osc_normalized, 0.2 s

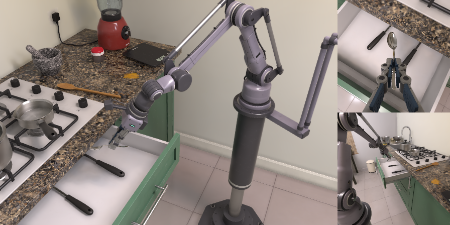R 618 -73 198, 46 -31 -83, -55 -83 1, 5. Camera 980 680 929, -49 -63 -60, -79 62 0

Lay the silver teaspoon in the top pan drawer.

[0.128, 0.022, -0.225, 0.000, 0.000, 0.000, 0.99]
